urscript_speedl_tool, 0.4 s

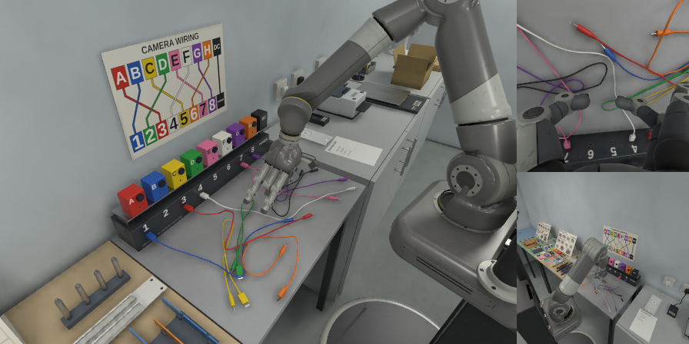R 66 623 734, -14 99 -7, -57 -14 -81, 40, tips 0 -33 158, 30 122 159, 0 30 160, -30 123 159. Base. Camera 1558, 0 60 80, 100 -1 0

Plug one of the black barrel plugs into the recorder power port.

speedl(in_tool([-0.003, -0.041, -0.022, 0.03, -0.07, 0.24]), a=5)
rq_move(206)
set_thumb([0.000, 0.014, 0.000])
set_index([0.000, -0.003, 0.003])
set_middle([0.000, -0.012, 0.000])
set_ring([0.000, 0.000, 0.000])
set_base([0.000, 0.000, 0.000])
